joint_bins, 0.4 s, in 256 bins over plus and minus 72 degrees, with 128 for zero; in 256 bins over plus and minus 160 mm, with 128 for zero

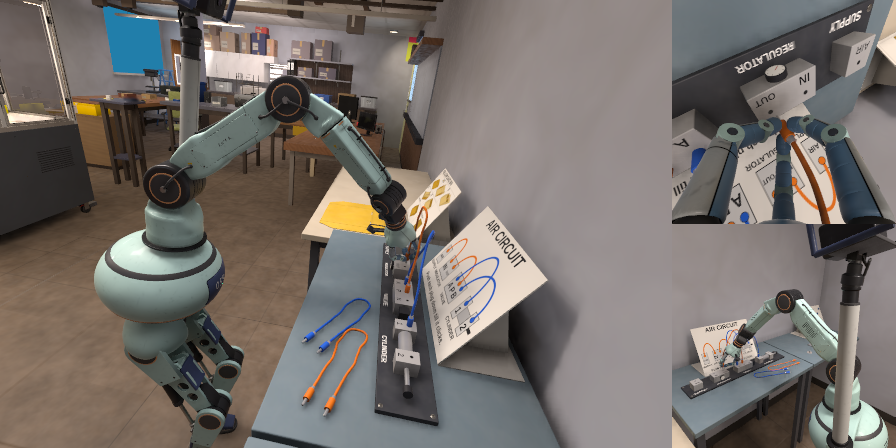R joints 4 39 90 49 28 -76, 650 41 92, 43 32 -85, 73 43 53, 10, tips 0 -12 145, 11 6 146, -13 7 146. Torso joints 291. Base. Camera 351 -835 572, 7 91 -41, 99 -3 10

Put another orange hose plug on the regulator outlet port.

127 129 127 120 126 135 0 128 128 128 128 128 128 128 128 128 128 128 128 128
